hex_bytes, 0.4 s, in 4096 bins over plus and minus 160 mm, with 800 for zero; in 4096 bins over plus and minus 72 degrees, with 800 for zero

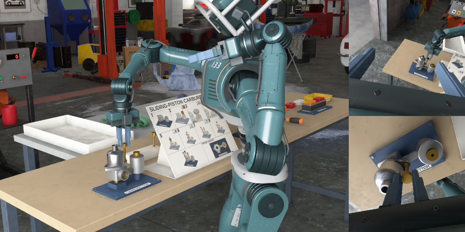R -194 494 1610, -1 100 0, 85 1 53, 18. L 73 147 1244, -86 29 42, 46 6 89, 110. Base. Camera 659, -1 24 97, 100 2 0

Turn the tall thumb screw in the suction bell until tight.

801806803800803A5BFFF800800800800800800000800800800
